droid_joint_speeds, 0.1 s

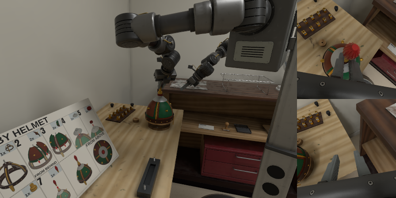R joints 63 43 -106 122 -18 -69 -68, 495 -186 186, 69 13 -72, 18 -98 -1, 34. L joints 82 31 -104 125 -51 -46 -48, 490 93 258, 50 -35 -79, -58 -81 0, 12. Torso joints 915. Base. Camera -80 914 524, 59 -74 -33, -78 -63 1

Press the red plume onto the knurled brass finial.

[0.00, 0.00, 0.01, -0.02, -0.03, 0.03, 0.02, 0.69, -0.08, 0.01, 0.00, -0.07, 0.09, -0.01, -0.14, 1.00, -0.001, 0.000, 0.000, 0.00]
